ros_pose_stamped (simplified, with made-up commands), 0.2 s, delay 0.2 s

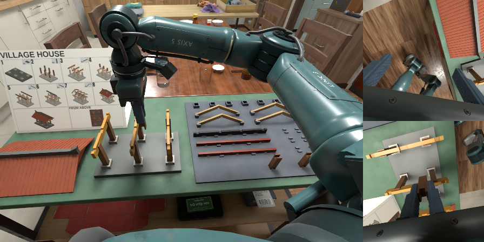R 455 -88 200, -1 -1 -100, -93 37 0, 15. L 410 312 278, 1 1 -100, 58 -82 0, 110. Base. Head -26 43. Camera 104 -36 497, 66 -32 -68, -44 -90 0
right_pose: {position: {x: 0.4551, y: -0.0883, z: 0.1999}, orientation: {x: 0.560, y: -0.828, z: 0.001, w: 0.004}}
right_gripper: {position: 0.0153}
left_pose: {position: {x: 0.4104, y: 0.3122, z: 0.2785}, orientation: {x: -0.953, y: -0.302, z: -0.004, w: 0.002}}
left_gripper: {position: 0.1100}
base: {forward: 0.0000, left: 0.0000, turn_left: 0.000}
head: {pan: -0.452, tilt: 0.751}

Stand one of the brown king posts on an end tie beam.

right_pose: {position: {x: 0.5079, y: -0.0108, z: 0.1917}, orientation: {x: 0.561, y: -0.828, z: 0.001, w: -0.001}}
right_gripper: {position: 0.0004}
left_pose: {position: {x: 0.4102, y: 0.3124, z: 0.2784}, orientation: {x: -0.953, y: -0.302, z: -0.004, w: 0.002}}
base: {forward: 0.0000, left: -0.0001, turn_left: 0.000}
